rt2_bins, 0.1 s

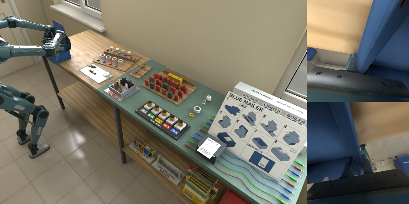R 445 -116 868, -45 1 -89, -4 -100 1, 24. L 468 106 839, -37 2 -93, -6 -100 0, 9. Base. Camera -190 -1788 1810, 56 49 -67, 67 -75 1

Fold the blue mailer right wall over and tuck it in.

0 128 127 128 125 127 128 223 128 128 128 128 128 128 255 128 128 128
